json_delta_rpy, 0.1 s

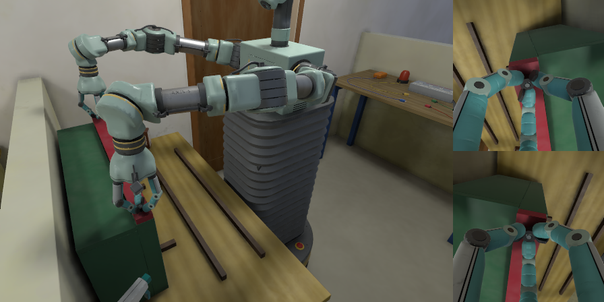R 657 -284 327, 8 -1 -100, -93 35 -8, 13, tips 0 -13 145, 12 8 145, -13 8 146. L 663 282 327, 7 2 -100, 94 33 7, 13, tips 0 13 145, 14 -7 146, -12 -7 145. Base. Camera 729 764 764, -44 -71 -55, -85 53 0

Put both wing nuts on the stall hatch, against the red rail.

{"right": {"position": {"x": -1.0, "y": 0.4, "z": 0.0}, "rotation": {"roll": 0.0, "pitch": -0.2, "yaw": 0.3}, "grip": 0.08, "thumb": {"thumb_x": 0.0, "thumb_y": -2.6, "thumb_z": 0.6}, "index": {"index_x": 3.1, "index_y": 1.0, "index_z": 1.0}, "middle": {"middle_x": -4.1, "middle_y": 2.0, "middle_z": 1.5}}, "left": {"position": {"x": -1.0, "y": 0.0, "z": 0.0}, "rotation": {"roll": 0.0, "pitch": -0.2, "yaw": -0.3}, "thumb": {"thumb_x": 0.0, "thumb_y": 2.1, "thumb_z": 1.0}, "index": {"index_x": 3.5, "index_y": -2.1, "index_z": 1.5}, "middle": {"middle_x": -2.6, "middle_y": -1.5, "middle_z": 1.0}}}
